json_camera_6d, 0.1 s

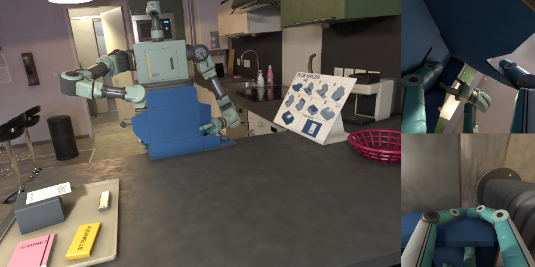R -248 57 1304, 8 95 30, 27 -31 91, 13, tips 0 -15 143, 11 0 139, -13 13 143. L -31 -2 1263, -77 29 -57, 50 -27 -82, 120, tips 0 71 147, 55 -32 149, -60 -35 147. Base. Camera 451, -9 -95 -30
{"right": {"position": [-0.248, 0.057, 1.304], "rotation": [-0.959, -0.007, 0.282, 0.270, -0.310, 0.912], "gripper": 0.013, "thumb": [0.000, -0.015, 0.143], "index": [0.011, 0.000, 0.139], "middle": [-0.013, 0.013, 0.143]}, "left": {"position": [-0.031, -0.002, 1.263], "rotation": [0.390, 0.919, -0.057, 0.504, -0.265, -0.822], "gripper": 0.120, "thumb": [0.000, 0.071, 0.147], "index": [0.055, -0.032, 0.149], "middle": [-0.060, -0.035, 0.147]}, "base": [0.000, 0.000, 0.000]}

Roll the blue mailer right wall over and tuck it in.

{"right": {"position": [-0.246, 0.042, 1.297], "rotation": [-0.960, -0.002, 0.279, 0.266, -0.313, 0.912], "gripper": 0.050, "thumb": [0.000, -0.036, 0.146], "index": [0.029, 0.017, 0.146], "middle": [-0.028, 0.017, 0.146]}, "left": {"position": [-0.030, 0.012, 1.269], "rotation": [0.398, 0.916, -0.048, 0.499, -0.260, -0.827], "gripper": 0.142, "thumb": [0.000, 0.070, 0.147], "index": [0.095, -0.052, 0.128], "middle": [-0.060, -0.035, 0.147]}, "base": [0.000, 0.000, 0.000]}
